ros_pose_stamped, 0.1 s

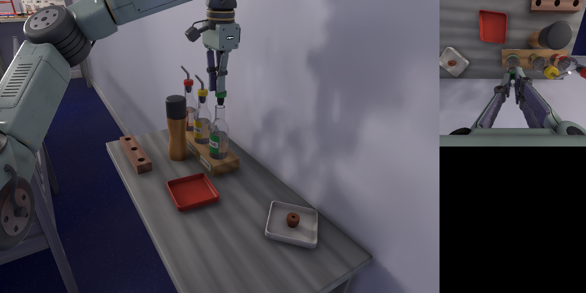R 754 30 1068, 0 0 -100, 25 97 0, 7. Base. Camera 240 -468 1321, 62 59 -52, 70 -71 3
pose: {position: {x: 0.7541, y: 0.0304, z: 1.0685}, orientation: {x: 0.126, y: 0.992, z: -0.001, w: 0.002}}
gripper: {position: 0.0069}
base: {forward: 0.0000, left: 0.0000, turn_left: 0.000}

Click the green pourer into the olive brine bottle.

pose: {position: {x: 0.7539, y: 0.0314, z: 1.0548}, orientation: {x: 0.126, y: 0.992, z: -0.001, w: 0.001}}
gripper: {position: 0.0002}
base: {forward: 0.0000, left: -0.0001, turn_left: 0.000}
